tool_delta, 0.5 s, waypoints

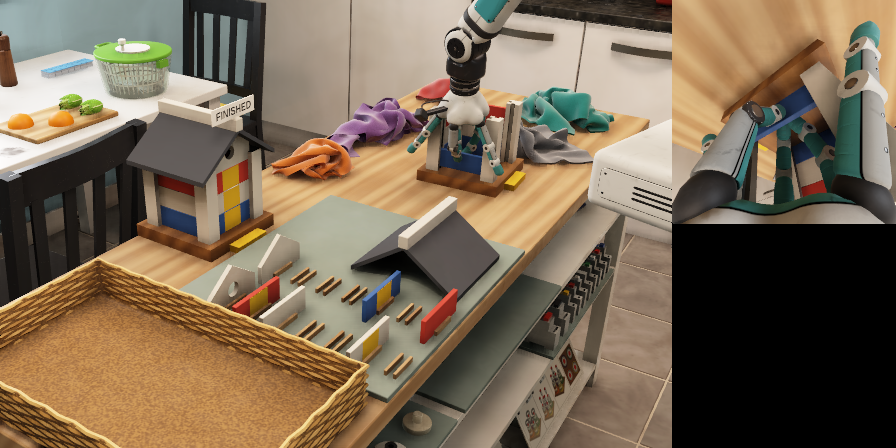R 271 626 1582, 5 98 17, 49 -17 86, 6, tips 0 -10 146, 98 -32 141, 7 9 147, -7 9 147, -97 -31 142. Base. Camera 696, 1 45 89, 100 -1 0

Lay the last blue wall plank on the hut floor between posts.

R499500506500500500503t500498500i501500500m500502500r499502500l499500500 B500500500
